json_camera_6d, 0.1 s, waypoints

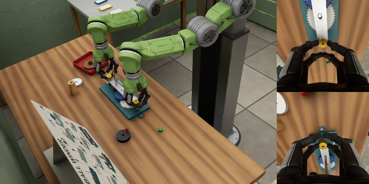R -147 -88 1407, 10 74 66, 89 -37 28, 4, tips 18 -12 144, 18 8 144, -18 18 147, -18 -18 147. L -2 48 1235, 10 74 67, 88 -37 28, 18, tips 18 17 147, 18 -17 146, -18 -6 142, -18 5 142. Base. Camera 1780, -10 -74 -67
{"right": {"position": [-0.147, -0.088, 1.407], "rotation": [-0.452, -0.560, 0.695, 0.887, -0.367, 0.281], "gripper": 0.004, "thumb": [0.018, -0.012, 0.144], "index": [0.018, 0.008, 0.144], "middle": [-0.018, 0.018, 0.147], "ring": [-0.018, -0.018, 0.147]}, "left": {"position": [-0.002, 0.048, 1.235], "rotation": [-0.455, -0.562, 0.691, 0.885, -0.374, 0.278], "gripper": 0.018, "thumb": [0.018, 0.017, 0.147], "index": [0.018, -0.017, 0.146], "middle": [-0.018, -0.006, 0.142], "ring": [-0.018, 0.005, 0.142]}, "base": [0.000, 0.000, 0.000]}

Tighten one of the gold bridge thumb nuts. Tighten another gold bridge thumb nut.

{"right": {"position": [-0.137, -0.091, 1.408], "rotation": [0.077, -0.675, 0.734, 0.991, -0.026, -0.128], "gripper": 0.007, "thumb": [0.018, -0.010, 0.143], "index": [0.018, 0.006, 0.143], "middle": [-0.018, 0.005, 0.142], "ring": [-0.018, -0.004, 0.142]}, "left": {"position": [-0.012, 0.050, 1.234], "rotation": [0.066, -0.674, 0.736, 0.992, -0.032, -0.118], "gripper": 0.004, "thumb": [0.018, -0.001, 0.139], "index": [0.018, 0.007, 0.135], "middle": [-0.018, 0.004, 0.137], "ring": [-0.018, -0.005, 0.137]}, "base": [0.000, 0.000, -0.001]}
